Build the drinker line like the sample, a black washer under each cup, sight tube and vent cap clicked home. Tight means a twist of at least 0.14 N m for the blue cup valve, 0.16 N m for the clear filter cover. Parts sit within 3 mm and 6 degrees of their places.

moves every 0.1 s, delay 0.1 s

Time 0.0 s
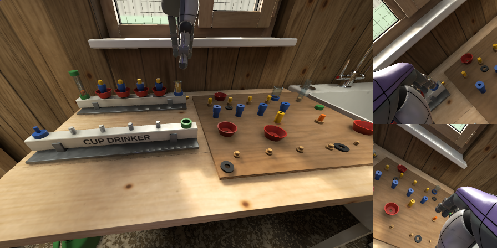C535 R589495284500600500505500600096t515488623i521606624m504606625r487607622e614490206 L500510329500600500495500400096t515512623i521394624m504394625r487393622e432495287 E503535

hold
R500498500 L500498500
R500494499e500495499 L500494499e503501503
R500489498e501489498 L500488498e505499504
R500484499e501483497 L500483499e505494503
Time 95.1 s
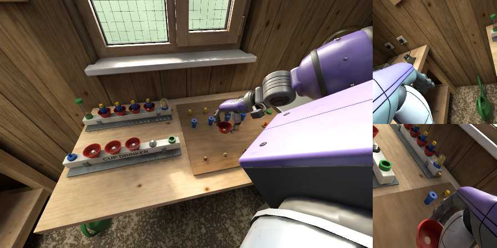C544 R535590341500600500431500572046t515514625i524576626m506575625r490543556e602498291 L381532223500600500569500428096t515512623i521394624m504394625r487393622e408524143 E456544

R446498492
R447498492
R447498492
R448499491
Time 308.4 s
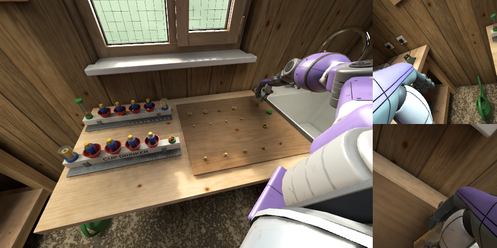C544 R603600407500600500486500599020t515530625i524564626m506566625r490541566e594533314 L381532223500600500569500428096t515512623i521394624m504394625r487393622e408524143 E456544

Rt500506500i500494500m500495500
Rt500501499i500499499m500495500
Rt501500499m500495500
Rt501507498i499496499m500499499
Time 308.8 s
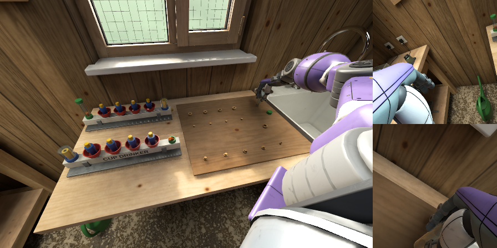C544 R603600407500600500486500599014t514531625i524561626m506561626r490541566e594533314 L381532223500600500569500428096t515512623i521394624m504394625r487393622e408524143 E456544

Rt501513497i499493499m500499498r500500498
Rt501512497i499494499r500500497
R500496500i499494498m500497498
R500488500i498493498m500495499r500500497
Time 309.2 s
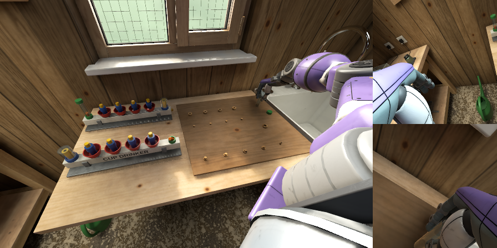C544 R603600407500600500486500599012t514534624i524560626m506562625r490541564e594533314 L381532223500600500569500428096t515512623i521394624m504394625r487393622e408524143 E456544

R498479499r500500497
R495473497500499500500t502510498
R486472492500498500500t502511497r500500497
R475476484500496500500m499496498
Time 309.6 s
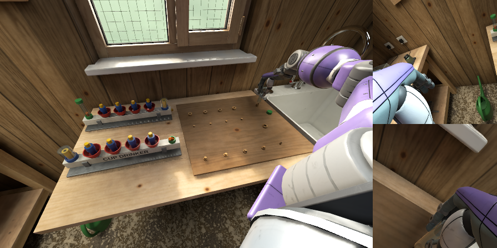C544 R601590406500600500485500599012t514533625i524560626m507561626r490541561e597532311 L381532223500600500569500428096t515512623i521394624m504394625r487393622e408524143 E456544

R466479478500495500500t503512497i499493498r500501497e519502476
R460484474500494500500t503513496i499492497m499495497e516504478
R455488472500493500500t503514496i499491497m500495498r500501498e513503480
R454491472499492501500t502513496r500501498e510502483
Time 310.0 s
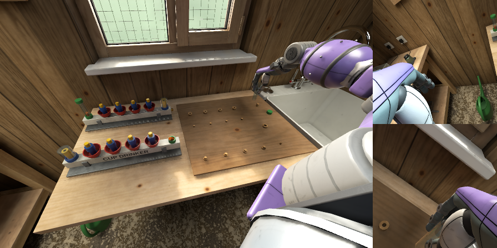C544 R586582397501600501478499597012t514533625i524559626m506561625r490542557e604532301 L381532223500600500569500428096t515512623i521394624m504394625r487393622e408524143 E456544

R453493471499492501500
R453495471499493501500r499501499
R453496471499493500500
R452496471499492500500e502502497
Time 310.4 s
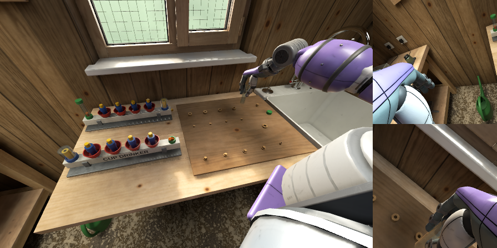C544 R566579384500600501467500595011t514534625i525559626m506561625r490543556e608533295 L381532223500600500569500428096t515512623i521394624m504394625r487393622e408524143 E456544

R454497471499492501500
R454497471499493501500
R453497471499493500500
R453497471500492500500
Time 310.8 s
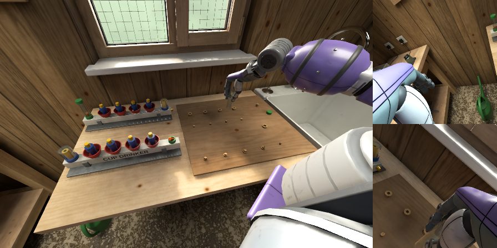C544 R545577371500600500457500590011t514534625i525559626m506561625r489543556e608533295 L381532223500600500569500428096t515512623i521394624m504394625r487393622e408524143 E456544

R454498472500493501500e494502512
R454498472499493501500
R453499471499493500500
R453499471500492500500
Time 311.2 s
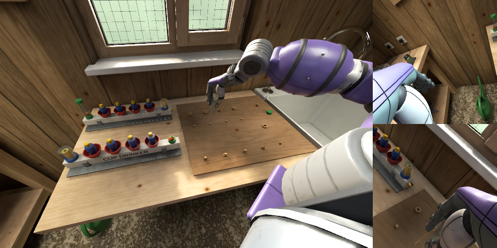C544 R525576359500600500448500585011t514534625i525559626m506561625r489543556e605532300 L381532223500600500569500428096t515512623i521394624m504394625r487393622e408524143 E456544

R454500471500492500500
R454500471500493500500
R454501472499493501500
R454502472499493501500
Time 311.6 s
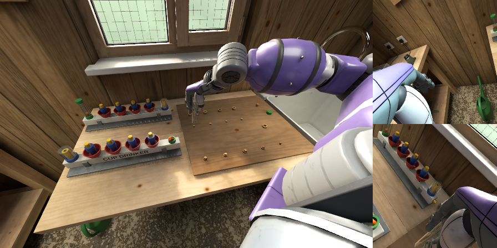C544 R505576346500600500439500579011t514534625i525559626m506561625r489543556e596530312 L381532223500600500569500428096t515512623i521394624m504394625r487393622e408524143 E456544

R458503474500493500500
R464505477500494500500
R474507483500496501500t503513497i497491497
R485508491500498501500
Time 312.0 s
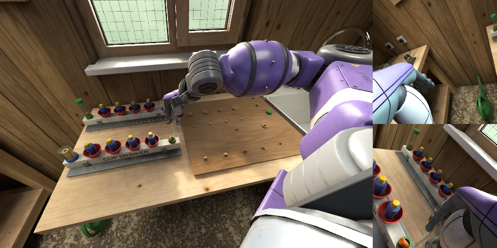C544 R488578336500600500432500573011t514534625i525559626m506561625r489543556e583529323 L381532223500600500569500428096t515512623i521394624m504394625r487393622e408524143 E456544

R493508496
R498504499e497496502
Re500495500
hold
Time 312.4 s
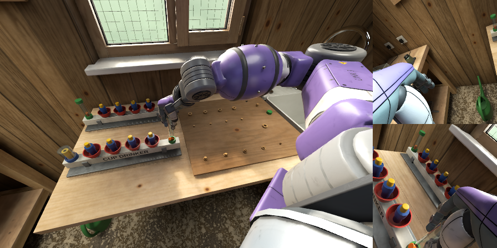C544 R485580334500600500431500572012t514533625i524559626m506561625r489543556e578529326 L381532223500600500569500428096t515512623i521394624m504394625r487393622e408524143 E456544

hold
hold
R499500497502495498500
R498499494505490496500
R497500492506487495500
